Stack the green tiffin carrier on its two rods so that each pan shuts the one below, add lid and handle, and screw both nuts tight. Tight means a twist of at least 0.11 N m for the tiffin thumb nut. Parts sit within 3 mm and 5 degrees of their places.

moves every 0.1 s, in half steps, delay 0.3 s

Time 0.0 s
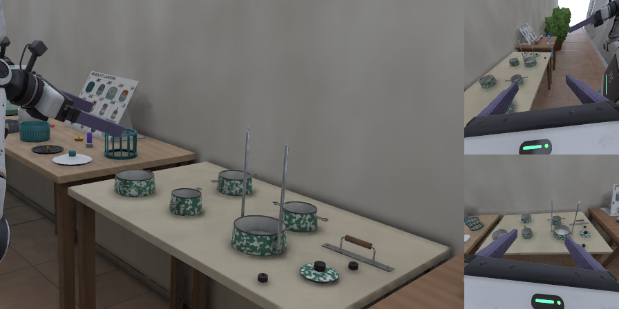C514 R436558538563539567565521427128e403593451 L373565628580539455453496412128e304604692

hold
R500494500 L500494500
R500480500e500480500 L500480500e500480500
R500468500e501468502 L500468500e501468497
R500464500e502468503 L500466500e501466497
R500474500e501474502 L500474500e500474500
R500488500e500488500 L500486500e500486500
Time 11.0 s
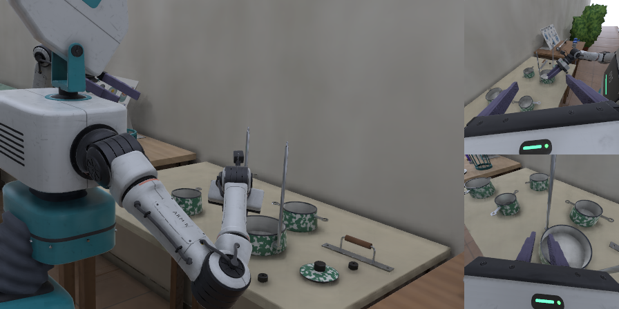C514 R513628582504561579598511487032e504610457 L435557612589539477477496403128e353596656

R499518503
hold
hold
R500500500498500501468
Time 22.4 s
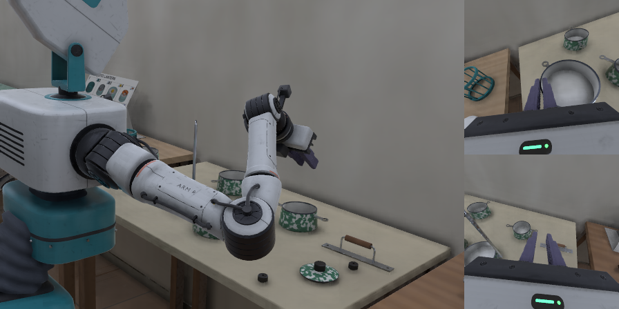C514 R555583563550557565579500439025e515584455 L429612686561561550556511418007e336621632

L584438457501536497500e571464548
L584438457501534497500e580468540
L583440455499534498500e586468535
L583440455498536497500e591466527
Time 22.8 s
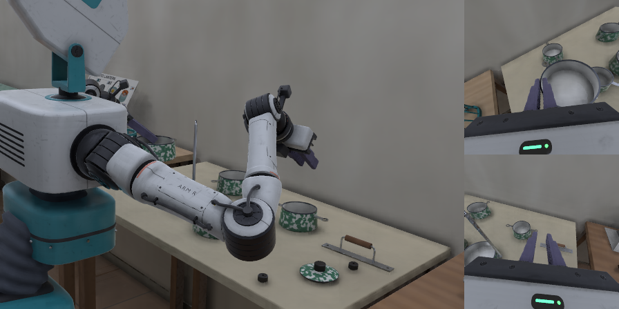C514 R555583563550557565579500439025e515584455 L450598676572562531531512406007e352610649

L581440456499536498500e592464522
L581440456501534497500e593460514
L581440456501532497500e591456508
L579440457499534498500e592450501
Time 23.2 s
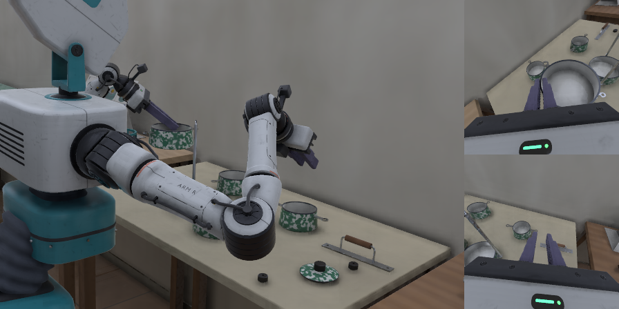C514 R555583563550557565579500439025e515584455 L466587668578562513508511401007e367604655

L576442456499534498500
L577442454501532497500
L573446447501532497500
L571448439499532498500
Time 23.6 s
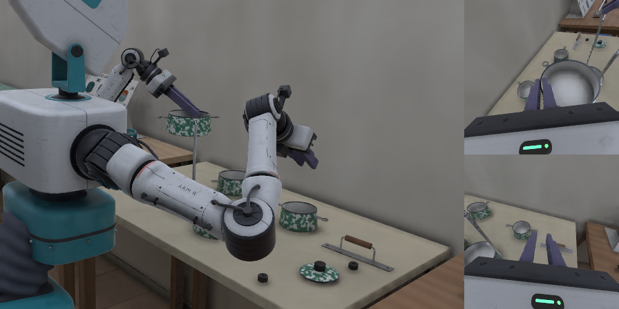C514 R555583563550557565579500439025e515584455 L484574658578562492481511402007e388593657

L567454432499532498500
L560460422499534498500
L551468414499534498500e566454458
L544476406499532498500e559464455
